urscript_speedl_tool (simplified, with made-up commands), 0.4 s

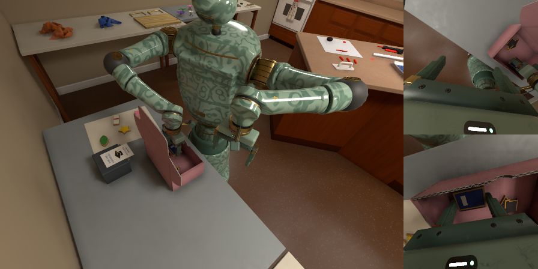R -76 713 563, -1 100 0, 60 1 -80, 65. L 138 508 390, -1 100 0, -86 0 52, 110. Base. Camera 755, 6 73 68, 100 -8 0

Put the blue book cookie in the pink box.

right: speedl(in_tool([-0.001, 0.000, 0.041, 0.02, 0.01, 0.00]), a=5)
right: rq_move(78)
left: speedl(in_tool([0.000, 0.000, 0.000, 0.00, 0.00, 0.00]), a=5)
left: rq_move(0)
set_base([0.000, 0.000, 0.000])
